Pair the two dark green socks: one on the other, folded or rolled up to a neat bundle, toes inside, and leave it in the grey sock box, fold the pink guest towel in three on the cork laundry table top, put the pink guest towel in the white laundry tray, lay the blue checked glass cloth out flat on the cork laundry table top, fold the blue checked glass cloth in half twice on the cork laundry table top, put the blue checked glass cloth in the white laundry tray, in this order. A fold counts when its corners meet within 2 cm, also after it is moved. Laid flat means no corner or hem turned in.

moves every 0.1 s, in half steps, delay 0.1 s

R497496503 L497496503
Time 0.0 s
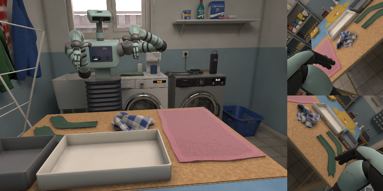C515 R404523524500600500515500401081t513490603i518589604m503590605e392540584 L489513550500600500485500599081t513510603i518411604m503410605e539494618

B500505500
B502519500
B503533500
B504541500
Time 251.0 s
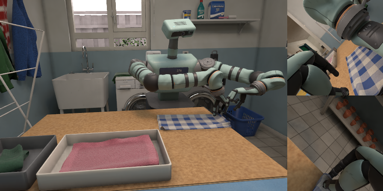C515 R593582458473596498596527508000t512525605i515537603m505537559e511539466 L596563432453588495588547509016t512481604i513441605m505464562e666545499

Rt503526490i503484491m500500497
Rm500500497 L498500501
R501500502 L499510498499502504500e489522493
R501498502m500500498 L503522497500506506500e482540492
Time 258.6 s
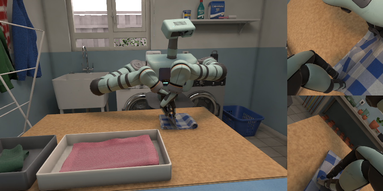C515 R530573458506600500600494501000t511526605i515537604m505538553e440547485 L530573430537593500593463500000t513468605i515457606m505462553e592530472

hold
R503498501
hold
hold
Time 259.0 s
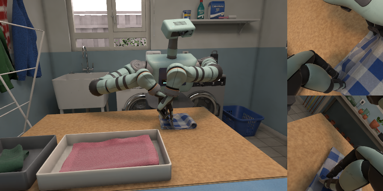C515 R528575458506600500600494501000t511527605i515537604m505538553e439548487 L528575430539592500592461500000t513468605i515457606m505462553e589530473

L501496504
R503496503 L503496503
R505496502 L505496502
hold
R503498503
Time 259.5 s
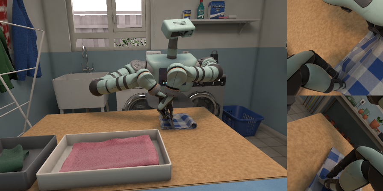C515 R529575458506600500600494501000t511527605i515537604m505538553e439548486 L528575430539592500592461500000t513468605i515457606m505462553e590530473

hold
hold
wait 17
R497504503 L493504505499500498500
R492510503 L485510505
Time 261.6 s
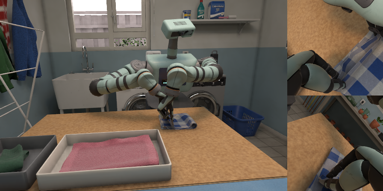C515 R529576458506600500600494501000t511527605i515537604m505538553e439549486 L528576430539592500592461500000t513468605i515457606m505462553e590530473

R491512503499500498500 L482512504
R491512503 L484510504
R492508503 L487508505500498500500
R494506502 L487506505
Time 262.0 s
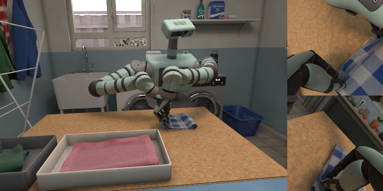C515 R526579458507600500600493501000t511526605i515537604m505538553e437550489 L524579430540592500592460500000t513468605i515457606m505462553e584531474

R497502503
R499498503
hold
hold
hold
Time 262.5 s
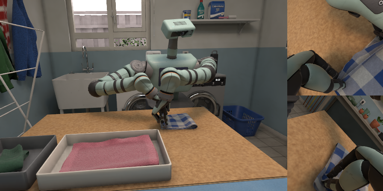C515 R526580458507600500600493501000t511527605i515537604m505538553e437551490 L522580430540592500592460500000t513468605i515457606m505462553e582532475

Rt504524491
R501498502503500501500t503518494i501491495m500500502 L501496504501502502500t501487495i501511496m500501502
R499496503t502505498i499507500m500499506 L501496504499502503500t500500498i499497499m500502506
R495496504t502496500i497517502 L503496503499500504500t499509499i498487500m500500506
R489496504t502493500i496518501m500500505 L504496501499500509500t500510499i499486499m500500507
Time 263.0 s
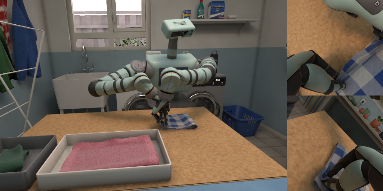C515 R525580458507600501600493501000t511529604i516541604m505537557e437550490 L522580430538592500592462499000t513469605i514455605m505464556e582532475

R484496504i497515501m500500505 L504498499500500513500t500510500i499487500
R484496504i499506500m500500502 L501498496499500515500t500505500i499495500m500501503
R485496501t500499500m500500502 L495498493500500517500i500499500m500500501
R485496501499500503500i500499500 L492498496501500521500i500501500
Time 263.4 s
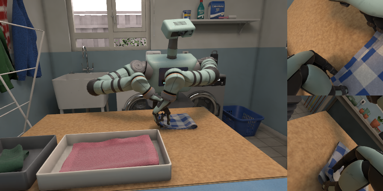C515 R521579458507600501600493500013t513522604i512558605m505537562e434549492 L521580429529596499596471500013t513478604i513442605m506463562e586534474

R484496502499500504500 L491498499500500523500
R484496502499500504500 L492496503500500523500
R484496502499500504500 L491496505499500522500
R485496501500500506500 L489496506499500520500
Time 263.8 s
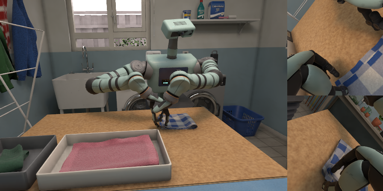C515 R517579458504600500600496500012t513522604i513557605m505537562e432547494 L518580428513599500599487499013t513479604i513443605m506463562e591538473

R487496500499500509500 L491496505499500515500
L496496506
L499496504
hold
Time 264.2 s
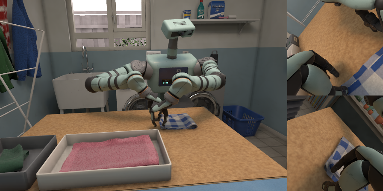C515 R515579458500600500600500500012t513522604i513557605m505537562e431545494 L516580429504600500600496499013t513479604i513443605m506463562e593541473

hold
R501490504 L506496500500500506500
R501482504 L512494498502500510500
R501474504 L510500498
R500470506 L506504500
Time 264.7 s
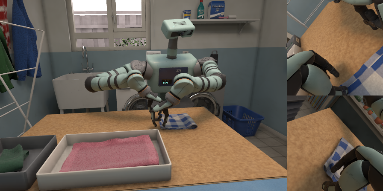C515 R515578458500600500600500500012t513522604i513557605m505537562e431544494 L517580428500600500600500499013t513479604i513443605m506463562e595542473

R498468507 L503506501
R498468507 L501504504
R498468507 L503502503t500499500
R498470507
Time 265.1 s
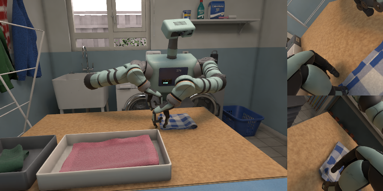C515 R514571459500600500600500500012t513522604i513557605m505537562e430540494 L517581428500600500600500499013t512479604i513443605m506463562e595543473

R498474507
R498478507
R498484507
R501488508
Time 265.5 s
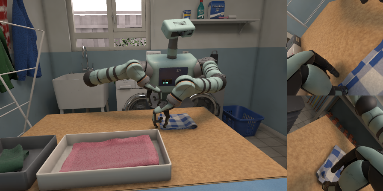C515 R514566460500600500600500500012t513522604i513557605m505537562e430537495 L517581428500600500600500499012t513478604i513443605m506463562e595543473

R500490506
R498492507 L501498504
R499494504 L501494504
L503488503
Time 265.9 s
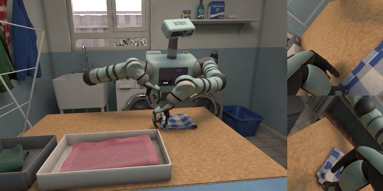C515 R513564462500600500600500500012t513522604i513557605m505537562e429536495 L517581428500600500600500499012t512478604i513443605m506463562e595543473

L503476503e503484497
L504464505
L510452511
L517442517
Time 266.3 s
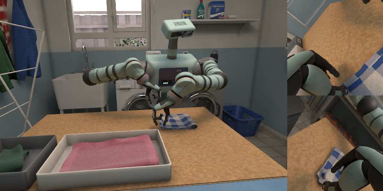C515 R513564462500600500600500500012t513522604i513557605m505537562e429536495 L518577428500600500600500499012t512478604i513443605m506463562e596540472

L523442522
L525446521
L516466514
L506486506
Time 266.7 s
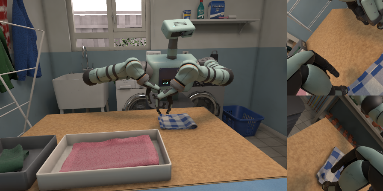C515 R513564462500600500600500500012t513522604i513557605m505537562e429536495 L522565431500600500600500500012t513478604i513443605m506463562e603535471

hold
hold
R518496504500506500500t500497500i500503500 L522496507499494503500t500504500i500497500
R540494505500514500500t500493500i500507500 L546496515499486503500t500507500i500493500
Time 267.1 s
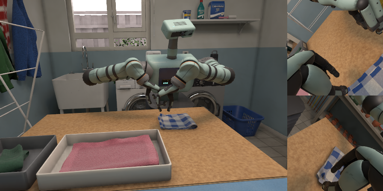C515 R513564462500600500600500500012t513522604i513557605m505537562e429536495 L522564432500600500600500499012t512478604i513443605m506463562e604534471

R560494506500520500500 L570496522499480503500t500507500
R573494508497526499500 L586494526499474503500
R579494507497530497500 L594494530500472500500
R579492507499530496500 L594494532500472500500
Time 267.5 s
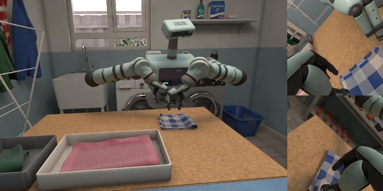C515 R525564462500600500599500486022t513516604i513563605m505537562e435536488 L536563436498600498599502515022t512484604i513437605m506463562e623536472

R581492507499530496500e565508444 L596494531501472502500
R581494507497530497500e574506446 L596496529501472502500
R581494507497530499500 L596496529501472502500
R581494507497528499500 L596494531501470502500
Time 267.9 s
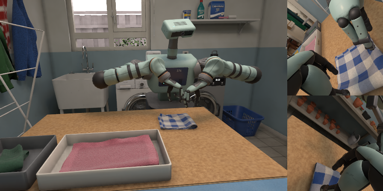C515 R543563463502600498593497463023t513515604i513564605m505537562e449536476 L557563442497600497593504535023t512485604i513436605m506463562e645535480

R582494509497530497500 L596494531500470500500
R579494507499530496500 L596494529498472501500
R579492507499530496500 L596494529499472503500
R579494507497530497500 L596492529501472502500
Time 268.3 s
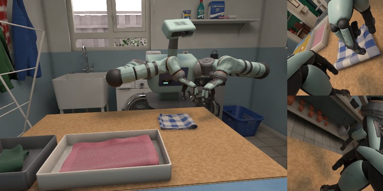C515 R561562464503600497582496443023t513515604i513564605m505537562e468532466 L578562448496600495583506555023t512485604i513436605m506463562e664532495

R579494506497530497500 L594494530500472500500
R579492506499530496500e599482492 L591494529500470500500
R577494508499530496500e600484500 L591494529500470500500
R577494506497530497500 L591494529498472501500
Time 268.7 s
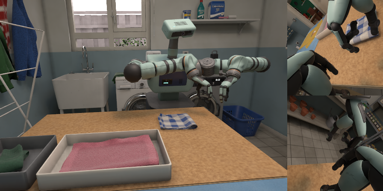C515 R579561465503600495567494426023t513515604i513564605m505537562e491526462 L600561454496600493568508572023t512485604i513436605m506463562e677524516

R577492506497530497500 L591494529499472503500
R577494506499530496500 L592494530499472503500
R574494505499528496500 L589492529500472500500
R568494505499526498500 L582494526500474500500
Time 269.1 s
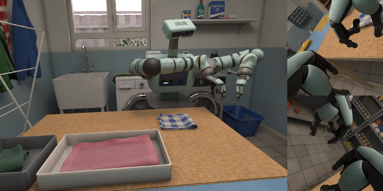C515 R597561466503600492548492413023t513515604i513564605m505537562e513520466 L620561460495599491551510585023t512485604i513436605m506463562e681509540

R555494505499522498500 L565494521498478501500
R537496503499516498500 L546494515500484500500
R518496502499508498500 L524496508e497496514
Le503506501
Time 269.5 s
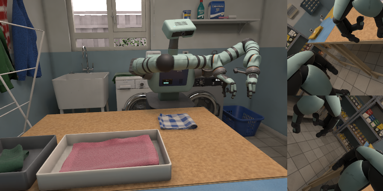C515 R610560466503600491533491406023t513515604i513564605m505537562e528517472 L636560465496599490536511593023t512485604i513436605m506463562e675497554

hold
hold
hold
hold
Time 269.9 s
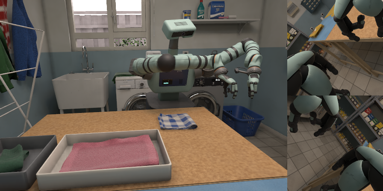C515 R611560466503600491532491406023t513515604i513564605m505537562e529517473 L637560465496599490535510593023t512485604i513436605m506463562e675497554

L494496502
R496496501
hold
hold
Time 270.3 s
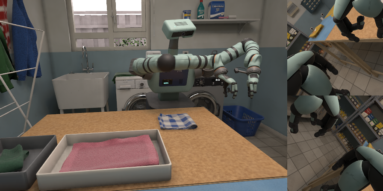C515 R611560466503600491532490406023t513515604i513564605m505537562e529517473 L636560465496599490535510593023t512485604i513436605m506463562e675497554

R497496503
hold
B500498500
B500491501
B500481503
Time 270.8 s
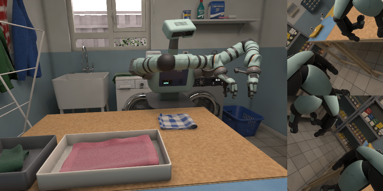C515 R610560466503600491532491406023t513515604i513564605m505537562e528517473 L636560465496599490535510593023t512485604i513436605m506463562e675497554

L490494502 B500471504
B500462505
B500454506
B500447507
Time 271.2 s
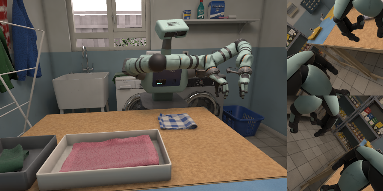C515 R597560466503600491533491406023t513515604i513564605m505537562e517517471 L623560465496599490534510593023t512485604i513436605m506463562e663497555

B501442508
B501437509
B500435509
B500434509
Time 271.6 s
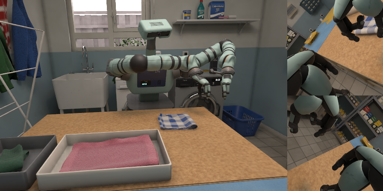C515 R573560465503600491536491407023t513515604i513564605m505537562e494517468 L599560464497599490532510594023t512485604i513436605m506463562e638497555

B501434509
B501435509
B500439508
B500444507
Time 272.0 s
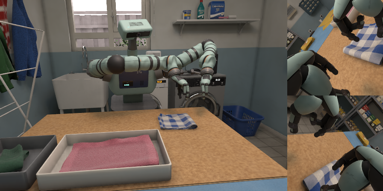C515 R547560463504600491538490408023t513515604i513564605m505537562e468517465 L573560463497599490529510595023t512485604i513436605m506463562e610497556

B500451506
B500458506
B500466505
B500475503
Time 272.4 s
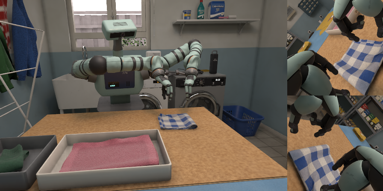C515 R528560462504600491540490409023t513515604i513564605m505537562e449517462 L554560462497599490527510596023t512485604i513436605m506463562e588497555

B500485502
hold
hold
hold
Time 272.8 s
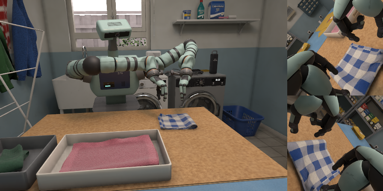C515 R523560461504600491541490409023t513515604i513564605m505537562e442517460 L549560462497599490527510596023t512485604i513436605m506463562e580497555

hold
hold
hold
hold
